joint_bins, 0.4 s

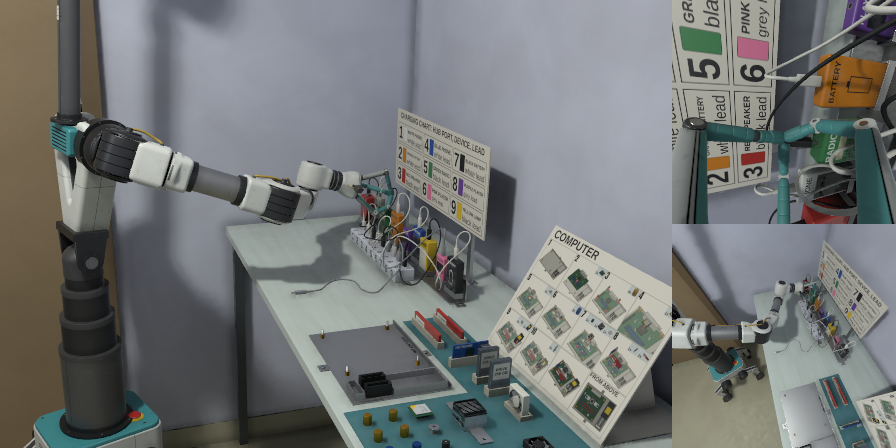R joints 73 25 -87 72 -3 -65 -59, 919 -190 135, 90 -30 -30, -12 50 -86, 1, tips 0 -4 168, 6 3 167, -9 5 168. Torso joints 294. Base. Camera -624 -1906 796, 58 76 -31, 80 -60 1

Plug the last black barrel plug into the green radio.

133 135 132 140 159 132 104 0 128 128 128 128 128 128 128 128 128 128 128 128 128
